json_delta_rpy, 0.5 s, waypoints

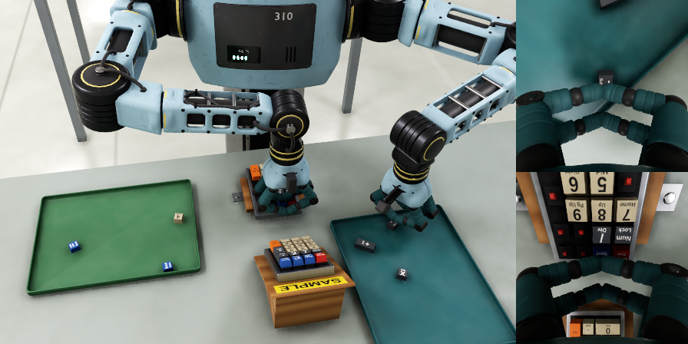R 371 43 23, 8 1 -100, -20 98 0, 0, tips 19 -6 107, 19 5 107, -19 5 109, -19 -6 109. L 381 267 18, -9 8 -99, -68 -73 0, 0, tips 19 6 108, 19 -5 108, -19 -6 108, -19 6 108. Base. Camera 1044 -2 781, -72 -1 -70, -1 100 0

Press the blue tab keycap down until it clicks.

{"right": {"position": {"x": 2.3, "y": -6.1, "z": 12.6}, "rotation": {"roll": 0.2, "pitch": -0.4, "yaw": -0.7}, "thumb": {"thumb_x": 0.0, "thumb_y": 9.5, "thumb_z": -6.6}, "index": {"index_x": 0.0, "index_y": -14.8, "index_z": -11.7}, "middle": {"middle_x": 0.0, "middle_y": -18.0, "middle_z": -17.0}, "ring": {"ring_x": 0.0, "ring_y": 18.0, "ring_z": -17.0}}, "left": {"position": {"x": -0.8, "y": 0.1, "z": 5.1}, "rotation": {"roll": 0.3, "pitch": -0.1, "yaw": 0.3}, "grip": 0.13, "thumb": {"thumb_x": 0.0, "thumb_y": 9.0, "thumb_z": 1.0}, "index": {"index_x": 0.0, "index_y": -10.0, "index_z": 1.0}, "middle": {"middle_x": 0.0, "middle_y": -9.6, "middle_z": 1.5}, "ring": {"ring_x": 0.0, "ring_y": 10.0, "ring_z": 1.0}}, "base": {"forward": 0.2, "left": 0.4, "turn_left": 0.0}}
